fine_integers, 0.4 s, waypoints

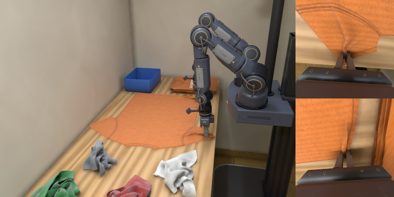R 374 -228 15, 0 0 -100, -2 -100 0, 10. L 281 233 15, -8 0 -100, -1 -100 0, 11. Base. Camera 229 1500 809, 26 -87 -41, -96 -26 -5
37434,-22814,1454,31368,-251,7,952,28109,23304,1468,-31387,184,1276,1053,0,0,0

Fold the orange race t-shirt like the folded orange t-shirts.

37350,-22250,1206,31369,-251,-9,453,28058,23147,1225,-31385,184,1292,572,-8,4,0
